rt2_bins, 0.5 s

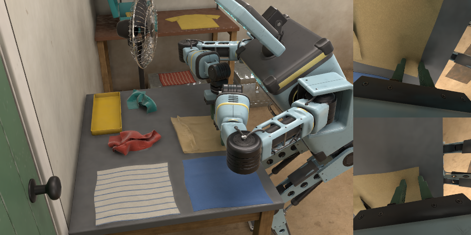R 321 -97 777, -1 0 -100, -100 -1 1, 30. L 331 93 776, 0 0 -100, -100 -1 0, 31. Base. Camera 692 1115 1554, -13 -84 -53, -99 17 -2

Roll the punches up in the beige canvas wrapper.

0 128 128 125 128 128 128 197 128 128 124 128 128 126 194 128 128 128
